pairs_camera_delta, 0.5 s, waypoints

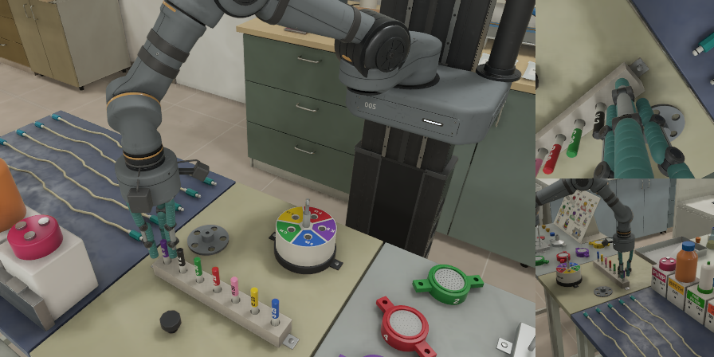R -198 131 823, 1 81 58, -86 -29 42, 26. Camera 657, -1 -81 -59

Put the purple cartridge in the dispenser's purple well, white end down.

position x=+0 y=+0 z=+0 grip=-19
